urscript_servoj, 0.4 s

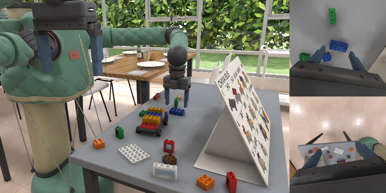R joints 134 86 -110 100 -83 112 -73, 598 -699 1065, 0 0 -100, -100 3 0, 107. L joints 91 16 -95 98 -90 84 -19, 715 -135 794, 0 0 -100, 98 -19 0, 75. Torso joints 494. Base. Camera 874 -1082 1154, -29 90 -32, 95 30 -2
servoj([2.3329, 1.4925, -1.9254, 1.7446, -1.4465, 1.9563, -1.2774]) # right
rq_move(6) # right
servoj([1.5962, 0.2824, -1.6662, 1.7144, -1.5693, 1.4717, -0.3279]) # left
rq_move(80) # left
set_torso([0.494])
set_base([0.000, 0.000, 0.0000])

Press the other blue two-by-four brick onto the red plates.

servoj([1.5926, 0.2878, -1.6685, 1.7149, -1.5724, 1.4681, -0.3360]) # left
set_base([0.000, 0.000, 0.0001])
